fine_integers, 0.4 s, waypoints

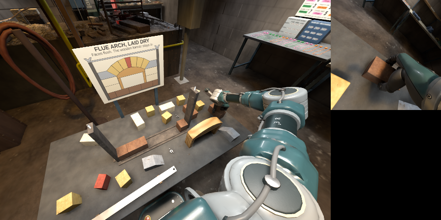R 425 -661 45, 0 0 -100, 0 -100 0, 54, tips 15 12 125, 24 81 126, 6 81 125, -10 40 66, -22 39 59. Base. Camera 121 -44 684, 58 -31 -75, -48 -88 0
42486,-66085,4548,31395,40,5,5384,1526,1189,12458,2374,8053,12575,647,8093,12538,-994,4029,6599,-2156,3892,5932,0,0,0

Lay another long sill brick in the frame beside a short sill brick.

42411,-65898,6561,31408,610,-21,3607,1817,5429,11222,2156,5831,12139,606,5842,11896,-988,4023,6073,-2003,3997,5409,15,4,-3
